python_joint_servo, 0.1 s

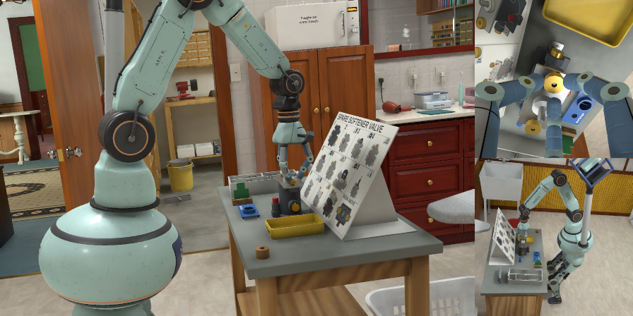R joints -16 18 116 -3 39 -153, 396 117 130, -1 0 -100, -99 15 1, 25, tips 0 -21 147, 18 10 146, -18 10 146. Torso joints 278. Base. Camera 100 -1171 449, 11 97 -19, 99 -13 -9
arm.servo_j([-0.277, 0.308, 2.026, -0.050, 0.688, -2.676])
arm.gripper.move(0.025)
arm.move_thumb(0.000, -0.021, 0.147)
arm.move_index(0.018, 0.010, 0.146)
arm.move_middle(-0.018, 0.010, 0.146)
torso.move(0.278)
base.move(0.000, 0.000, 0.000)

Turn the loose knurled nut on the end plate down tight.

arm.servo_j([-0.275, 0.314, 2.032, -0.047, 0.670, -2.959])
arm.gripper.move(0.026)
arm.move_thumb(0.000, -0.021, 0.146)
arm.move_index(0.017, 0.010, 0.147)
arm.move_middle(-0.018, 0.011, 0.146)
